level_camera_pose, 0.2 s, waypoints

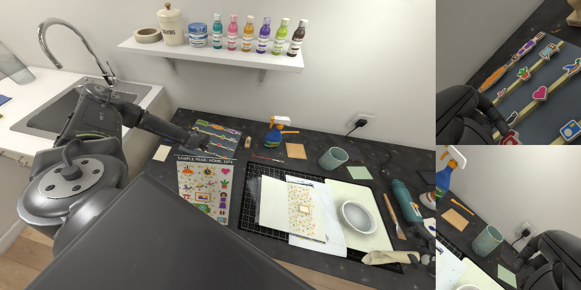R 493 460 8, 7 96 29, 24 -30 92, 22, tips 14 15 90, 14 63 92, 6 37 62, -8 34 55, -18 33 50. L -64 639 446, 1 100 1, -35 1 -94, 7, tips 15 -25 90, 15 -51 91, 5 -38 53, -8 -35 48, -18 -34 43. Base. Head 31 54. Camera 694, 0 81 58, 100 0 0
R623615252507596529524470592022t500500500i500500500m500500500r500500500l500500500 L484660361501600501465501406007t500500500i500500500m500500500r500500500l500500500 B500500500 E500500

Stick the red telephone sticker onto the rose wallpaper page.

R623615252507596529524471593023 L517648362500600501508501400000t500494498i501507497
